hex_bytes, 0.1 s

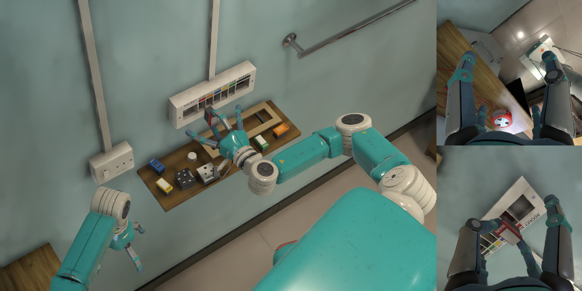R 49 1229 958, -57 1 82, 0 -100 1, 38, tips 0 -26 122, 76 0 122, 0 26 122, -81 0 120. L -172 1322 627, 0 100 0, 68 0 73, 126, tips 0 73 123, 73 0 123, 0 -73 123, -73 0 123. Base. Camera 1431, 4 81 58, 100 -5 0

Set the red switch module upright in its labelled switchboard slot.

7FE80282080280E800CFC800800800800800800800800800800800800800800800800800800000800800800800800800800800800800800800800800800
